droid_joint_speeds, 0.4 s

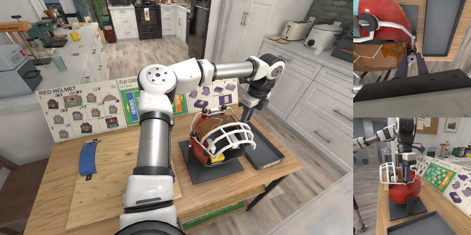R joints 17 109 95 84 70 88 -107, 529 -490 276, 0 0 -100, 12 -99 0, 22. Torso joints 685. Base. Head -25 43. Camera 245 -35 702, 66 -31 -68, -43 -90 0

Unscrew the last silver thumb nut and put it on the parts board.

[0.01, 0.13, 0.14, 0.00, -0.15, -0.11, -1.80, 0.66, -0.003, 0.000, 0.000, 0.000, 0.00, 0.00]
